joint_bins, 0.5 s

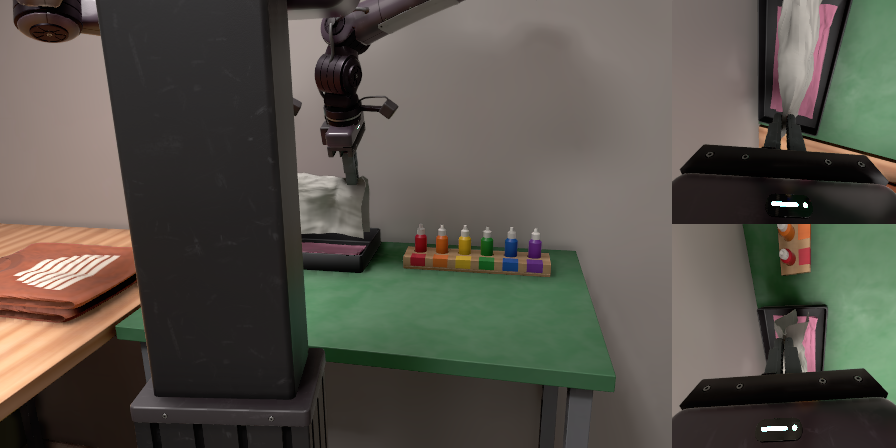R joints 70 22 -98 85 -67 -35 69, 514 -69 178, 31 -6 -95, -94 16 -31, 3. L joints 59 32 -81 85 -62 -35 29, 546 112 179, 31 -5 -95, -94 16 -31, 7. Torso joints 933. Base. Camera -594 -161 416, 95 11 -29, 10 -99 -4

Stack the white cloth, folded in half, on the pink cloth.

130 97 124 62 158 137 89 12 135 113 126 72 166 148 81 10 128 128 128 128
